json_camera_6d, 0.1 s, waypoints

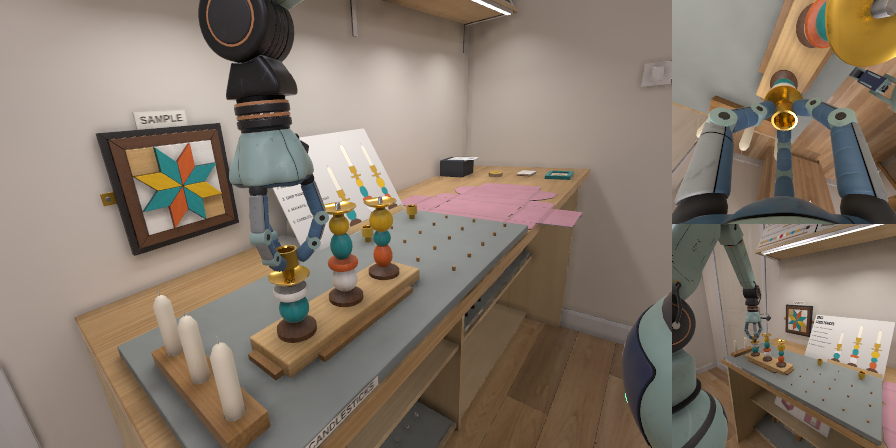R -63 37 411, 10 95 31, 69 16 -71, 23, tips 0 -20 146, 18 9 146, -16 10 146. Base. Camera 1109, -9 -95 -31
{"arm": {"position": [-0.063, 0.037, 0.411], "rotation": [0.719, -0.279, 0.637, 0.688, 0.158, -0.708], "gripper": 0.023, "thumb": [0.000, -0.020, 0.146], "index": [0.018, 0.009, 0.146], "middle": [-0.016, 0.010, 0.146]}, "base": [0.000, 0.000, 0.000]}

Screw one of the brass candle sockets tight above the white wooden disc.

{"arm": {"position": [-0.063, 0.038, 0.412], "rotation": [0.965, -0.162, 0.206, 0.245, 0.273, -0.930], "gripper": 0.009, "thumb": [0.000, -0.010, 0.142], "index": [0.003, 0.002, 0.139], "middle": [-0.003, 0.002, 0.139]}, "base": [0.000, 0.001, -0.001]}
